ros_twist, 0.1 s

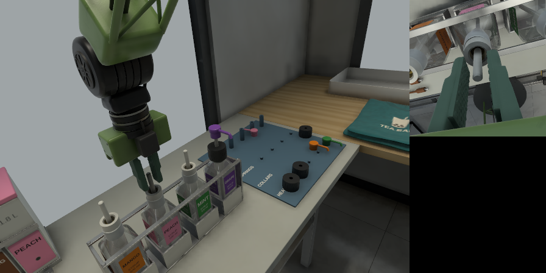R 832 173 195, 1 0 -100, 22 -98 0, 22. Base. Camera 440 238 500, 78 -39 -49, -51 -85 -13

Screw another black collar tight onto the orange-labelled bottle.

twist: {linear: {x: -0.002, y: -0.002, z: 0.128}, angular: {x: 0.00, y: 0.00, z: 0.00}}
gripper: {position: 0.022}
cmd_vel: {linear: {x: 0.000, y: 0.000}, angular: {z: 0.00}}
